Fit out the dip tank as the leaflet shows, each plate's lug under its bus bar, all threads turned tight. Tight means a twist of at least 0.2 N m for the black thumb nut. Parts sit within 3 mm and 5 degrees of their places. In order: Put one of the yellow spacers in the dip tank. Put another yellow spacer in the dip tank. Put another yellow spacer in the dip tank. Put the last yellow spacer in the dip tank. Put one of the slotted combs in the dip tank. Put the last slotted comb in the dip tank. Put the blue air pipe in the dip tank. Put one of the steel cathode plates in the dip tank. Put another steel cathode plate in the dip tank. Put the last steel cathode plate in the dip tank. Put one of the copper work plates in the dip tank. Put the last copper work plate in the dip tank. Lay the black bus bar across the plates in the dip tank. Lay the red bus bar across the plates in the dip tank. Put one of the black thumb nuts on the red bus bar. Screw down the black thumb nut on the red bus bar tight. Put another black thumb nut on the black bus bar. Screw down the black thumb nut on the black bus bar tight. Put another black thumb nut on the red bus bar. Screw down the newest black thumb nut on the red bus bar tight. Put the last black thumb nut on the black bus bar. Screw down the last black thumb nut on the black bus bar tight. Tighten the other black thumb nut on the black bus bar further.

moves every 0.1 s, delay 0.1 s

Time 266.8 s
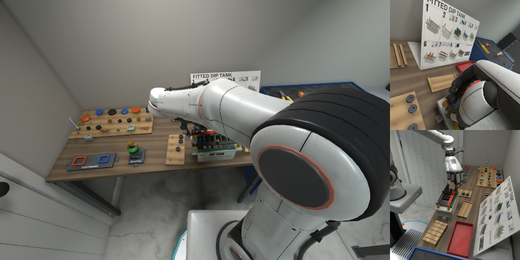C549 R501641372501600501578498563035t520539676i534595678m509597677r486559585l469557577e532533271

R501487500t501500500r500500503l501500502
R500483501r500500503l500500502
R500485503500502500500r500500503l500500502
R497488509500506500500r500499502l500500503
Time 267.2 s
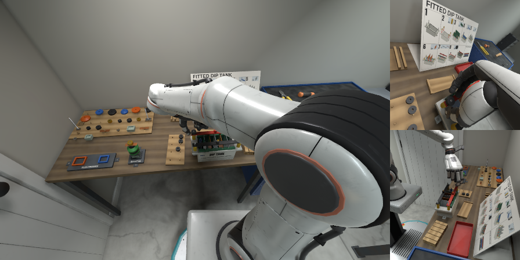C549 R501636372501600501578498563034t521539676i534594678m509594677r486558591l469556581e533533269

R494490517500511500500r500499502l501500502
R486494519499513500500
R477499516499514501500l501499501
R471508510500514501500
